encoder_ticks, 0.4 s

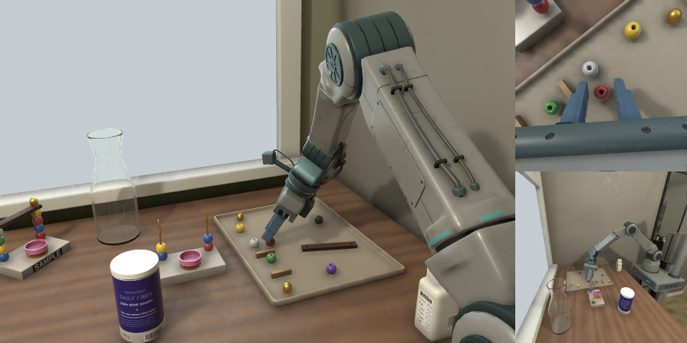R joints -2 48 -14 88 57 46 73, 691 19 40, 27 43 -86, 85 -53 0, 31. Torso joints 487. Base. Camera -185 346 541, 88 -30 -36, -33 -94 -2
2029,2594,1889,3054,2702,2576,2879,31,487,0,0,2048

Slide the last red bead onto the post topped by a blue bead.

2024,2612,1882,3057,2729,2568,2853,31,487,0,0,2048
